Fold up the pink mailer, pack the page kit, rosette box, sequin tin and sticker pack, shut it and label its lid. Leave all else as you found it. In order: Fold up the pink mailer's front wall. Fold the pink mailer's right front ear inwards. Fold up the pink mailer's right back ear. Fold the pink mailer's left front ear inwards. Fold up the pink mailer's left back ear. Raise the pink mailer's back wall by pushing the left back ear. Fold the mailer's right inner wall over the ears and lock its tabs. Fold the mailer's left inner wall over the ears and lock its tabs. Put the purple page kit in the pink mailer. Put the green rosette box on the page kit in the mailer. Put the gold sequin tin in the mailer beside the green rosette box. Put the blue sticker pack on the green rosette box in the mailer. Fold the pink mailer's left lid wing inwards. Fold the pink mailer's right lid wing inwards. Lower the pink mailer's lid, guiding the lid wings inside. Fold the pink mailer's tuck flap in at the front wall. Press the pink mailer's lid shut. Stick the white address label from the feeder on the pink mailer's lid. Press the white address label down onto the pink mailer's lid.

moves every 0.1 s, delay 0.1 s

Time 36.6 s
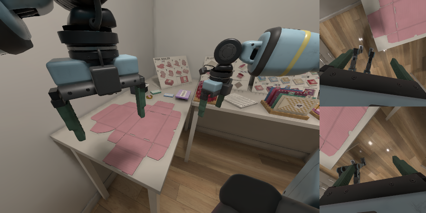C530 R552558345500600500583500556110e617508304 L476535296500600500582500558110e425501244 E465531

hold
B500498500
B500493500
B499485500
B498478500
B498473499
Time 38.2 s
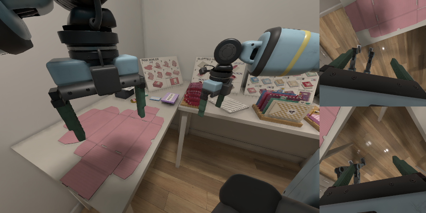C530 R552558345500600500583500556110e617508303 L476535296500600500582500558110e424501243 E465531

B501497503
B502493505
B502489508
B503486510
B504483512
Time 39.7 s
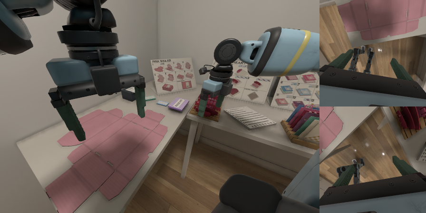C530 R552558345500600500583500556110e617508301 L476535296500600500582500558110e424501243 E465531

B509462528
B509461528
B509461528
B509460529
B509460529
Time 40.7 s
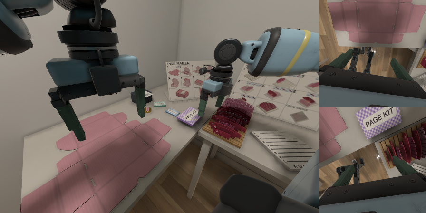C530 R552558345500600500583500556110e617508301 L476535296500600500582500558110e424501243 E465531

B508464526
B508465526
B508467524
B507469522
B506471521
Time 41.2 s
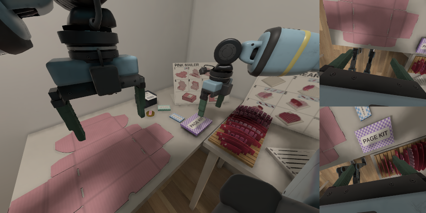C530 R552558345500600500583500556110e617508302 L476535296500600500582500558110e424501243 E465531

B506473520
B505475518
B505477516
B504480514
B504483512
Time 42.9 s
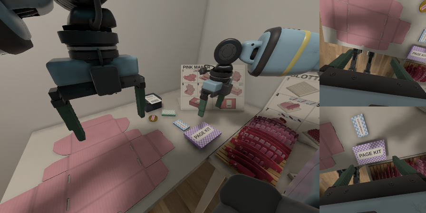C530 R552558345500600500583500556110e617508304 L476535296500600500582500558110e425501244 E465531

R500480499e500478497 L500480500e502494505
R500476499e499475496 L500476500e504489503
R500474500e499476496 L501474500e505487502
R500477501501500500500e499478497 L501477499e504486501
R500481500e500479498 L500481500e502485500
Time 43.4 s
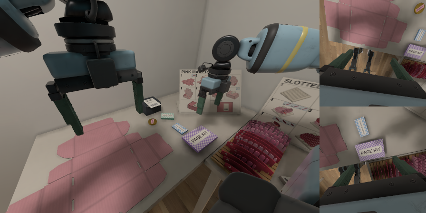C530 R551555347500600500583500556110e615506304 L475533298500600500582500558110e425506248 E465531

R500480500e500478498 L499480500501500500500e502484500
R500478500e499477498 L500479500e503483500
R500479500e499477498 L500479500e504483500
R500480500e499478498 L500480500e504483500
R500481500e499478498 L500481500e503483499
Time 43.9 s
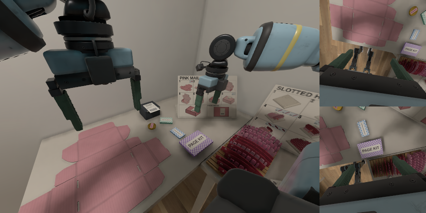C530 R549555350500600501583500556110e613505305 L473533301500600501582500558110e424508250 E465531

R500481500e500479498 L500482500e503484500
R500481500e500478498 L500481500e503484500
R500481501e499477499 L500481500e504483499
R500484500499500500500e499477499 L500484501e503484499
R500490500e499481500 L499490501499500500500e501489500
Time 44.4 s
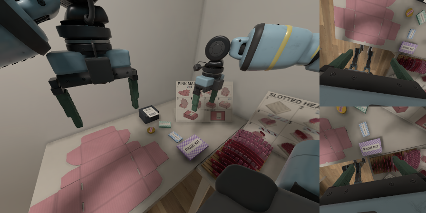C530 R547556352500600501583500556110e610504307 L471534303500600501582500557110e424511252 E465531

R500497501 L499497501e500497501
hold
hold
hold
hold
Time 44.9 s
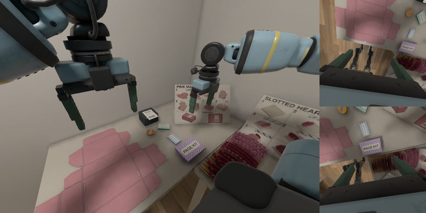C530 R546560354500600500583500556110e609505309 L470537305500600500582500557110e423514254 E465531

E502501
E519509
E549524
E582540
E605551
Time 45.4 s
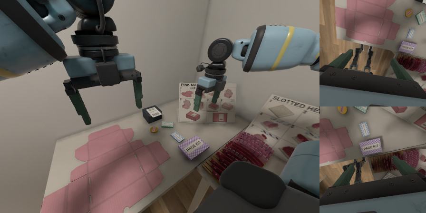C532 R555559351500600500586500550110e614504302 L475536308500600500586500552110e425513260 E469533

R499500500 E608553
E591544
E558528
L500500500
hold
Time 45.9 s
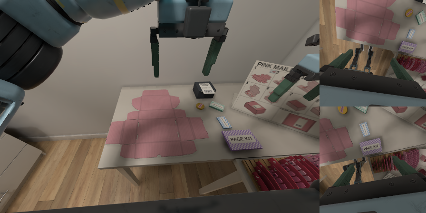C546 R606554314500600500600500503110e634500242 L515532313500600500600500504110e448509295 E498547

hold
hold
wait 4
L502500498499499499500
L505501496498498497500
L508502495497498496500e499500500
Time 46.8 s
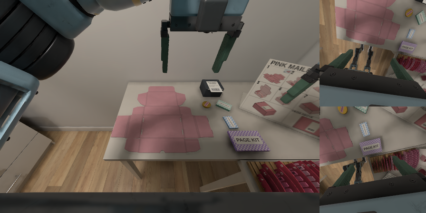C547 R609554310500600501600500499110e635500237 L518532313500600499600500501110e450509298 E500548

L510503493496497495500e497497499
L512502490494496494500e497497499
L514502488492495493500e498500500
L517502487491494492500e498500500
L519501485490493491500e497500500
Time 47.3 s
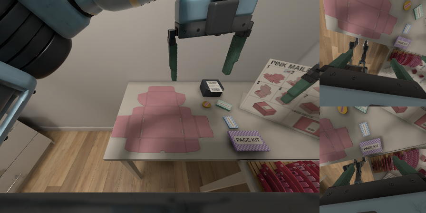C547 R609554310500600501600500499110e635500237 L524533308510599491599490508110e450508298 E500548

L521499482488492490500e496499500
L522498480486490489500e496500501
L523495480484488489500e497499501
L524493480481486490500e495499500
L526488480479485490500e496499500
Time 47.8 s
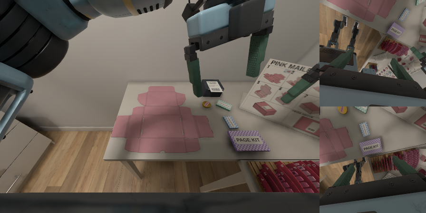C547 R609554310500600501600500499110e635500237 L536532299531591472593477529110e448508298 E500548

L526485481477483490500e495501501
L526482484475481490500e494500501
L527479488472480491500e494499500
L527476493469479492500e495499500
L526474499467477493500e494498500
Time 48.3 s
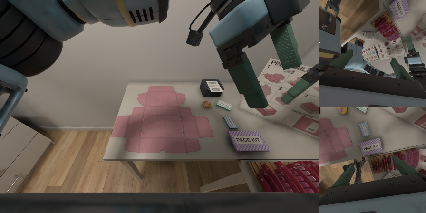C547 R609554310500600500600500499110e635500237 L550524290559565452573484567110e446507297 E500548

L525473507465475495500e493499500
L523473515463474496500e493501501
L521475523461473496500e493500501
L518478533459472497500e492499500
L514482542459472498500e494499500
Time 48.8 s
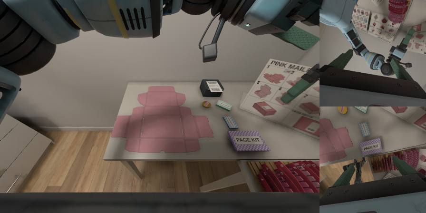C547 R609554310500600501600500499110e635500237 L563510295586526457534533588110e443507298 E500548

L510490548458471498500e493500500
L504498555456470498500e492499500
L497506560456469499500
L490515564456468500500
L484526564456468499500
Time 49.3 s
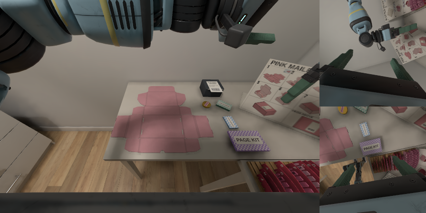C547 R609554310500600501600500499110e635500237 L566507323600504500496590544110e439506297 E500548

L476534561457467499500
L468543557457466500500e493498499
L462548550459466500500e494498499
L456554542461465501500e495498499
L450556533463465502500e493497498
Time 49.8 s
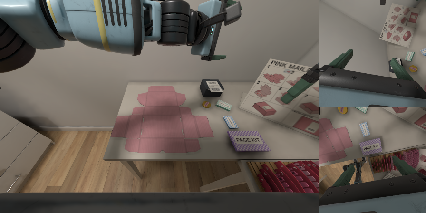C547 R609554310500600501600500499110e635500237 L551527354583524551497592461110e435505297 E500548

L446558523464464502500e495498499
L444558516465463502500e496499499
L447553509467464501500e498501500
L452548504469465499500e500503501
L458542499471466498500e502504502
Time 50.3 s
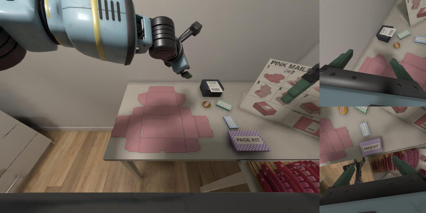C547 R609554310500600501600500499110e635500237 L522556365541565564539551423110e432505297 E500548

L462538494473467498500e503506503
L467533490475469498500e502507503
L471530486477471499500e503507503
L475524484479474500500e503505502
L480520483481476500500e503505502
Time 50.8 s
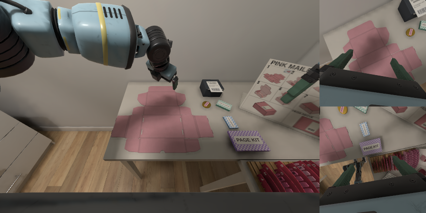C547 R609554310500600500600500499110e635500237 L503576361511590541583515446110e433509298 E500548

L484517484483478500500e503507503
L488513486485480500500e503506502
L491511488486482499500e504505502
L494509489488484499500e502506502
L496506491490487500500e503506502
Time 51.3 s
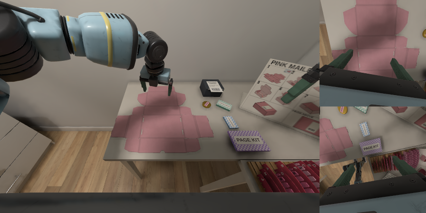C547 R609554310500600500600500499110e635499237 L495584352501599514598502480110e435511300 E500548

L497505492492489500500e503505502
L498503494494492500500e503502501
L499503496496494500500e501503501
L500501498498497500500e501502501
hold
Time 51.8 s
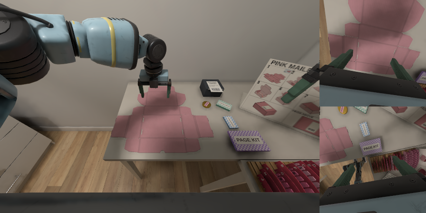C547 R609554310500600501600500499110e635499237 L493587349500600501600500499110e436514301 E500548

L500501500499500500500
hold
hold
hold
R501500499
R502501498
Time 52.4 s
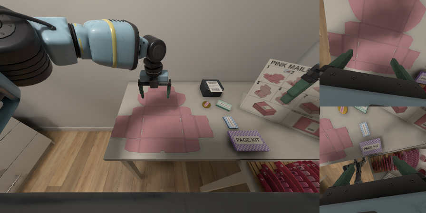C547 R609554310500600501600500499110e635500237 L493587349500600500600500500110e436514301 E500548

R504503497500501501500
R506505496500502502500
R508507495500502503500
R508508493500501504500e508513490
R509511492501502505500e509516488
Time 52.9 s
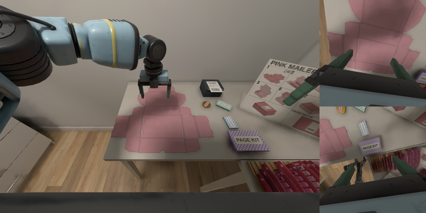C547 R611556308497600501600503497110e637503235 L493587349500600500600500500110e436514301 E500548

R508514491501502505500e510519488
R506517491500501506500e511524489
R503519492500500507500e511528490
R500522493500500508500e510530491 L500500500
R496524494500499509500e509532493
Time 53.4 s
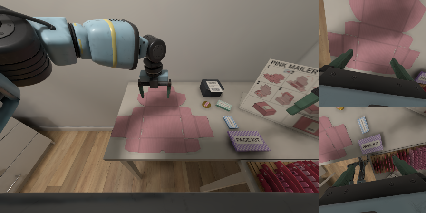C547 R615564304486599502599514495110e643515229 L493587349500600500600500500110e436514301 E500548

R490526495500497509500e508535497
R484527497501495510500e507540499
R478527500501494510500e505542504
R470526503501492510500
R463524504501489510500e499540516
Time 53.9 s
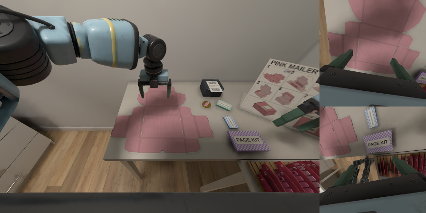C547 R608578302469595501595531502110e647535228 L493587349500600500600500500110e436514301 E500548

R457522506501487510500e496540521
R451518507502486509500e492538528
R446513508503484507500e489534533
R443509506504482506500e485529537
R441505505505481505500e482523540
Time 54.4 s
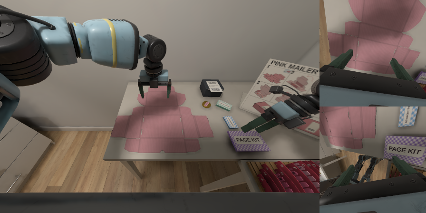C547 R584589305454589494585546525110e643555241 L493587348500600500600500500110e436514301 E500548

R440502502505480504500e479517543
R440498500506478502500e476511545
R441496497507477500500e473505546
R444495493507478499500e471498545
R448495490507478497500e471493543
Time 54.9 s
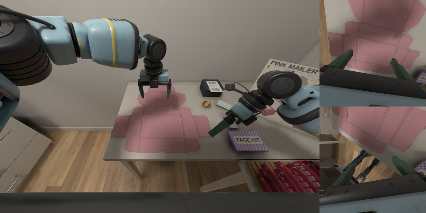C547 R551589306454587484566545560110e631564265 L493587349500600500600500500110e436514301 E500548

R453494489508478496500e471488540
R459495487509479495500e469484537
R464496487509481494500e469481533
R470497486509482493500e470479529
R475498487509482492500e470477526
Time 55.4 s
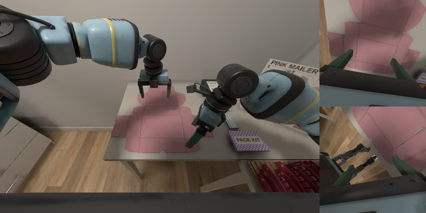C547 R527587300469593482539530587110e615557286 L493586348500600500600500500110e436514301 E500548

R480500488508484492500e472477521
R483501489508485492500e473476518
R487502490507487492500e475477515
R491502492507489493500e479480511
R494501494506491494500e482482508
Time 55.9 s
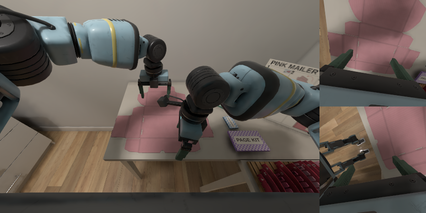C547 R516587293488599491514511598110e599544297 L493587348500600500600500500110e436514301 E500548

R496501495505492494500e484485507
R497502496504494495500e486487505
R497501498504495496500e489490504
R499500499502497498500
R500500499501498499500
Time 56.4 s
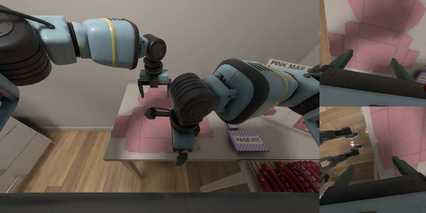C547 R514587291499600499501501600110e591536300 L493586348500600500600500500110e436514301 E500548

hold
hold
R499507500500501500460 L499526499500500500486
R498513500499501500460 L497551498e499523507
R498515501499500500460 L496562498500500499500e500527507
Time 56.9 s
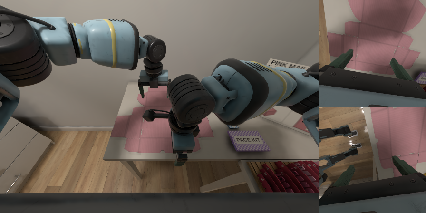C547 R514588291500600501500499600106e590536301 L493590348500600500600500500101e436516301 E500548

R498514502500500500460 L497559499
R499515500500500500460 L497558497
R499513500500500500460 L497551499501499500500
R498514500500500500460 L498538500e506520502
R498515500500500500466 L499522500
